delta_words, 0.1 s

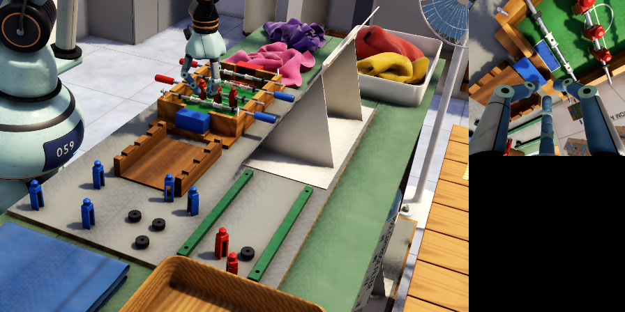R -32 594 1287, 5 100 -2, 100 -5 2, 24, tips 0 -20 146, 17 10 146, -18 11 147. Base. Camera 726, 3 52 85, 100 -6 0

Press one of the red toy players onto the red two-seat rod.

R right 7 near 63 cw 3 close 1t500501500i500500500m500500500 B500500500
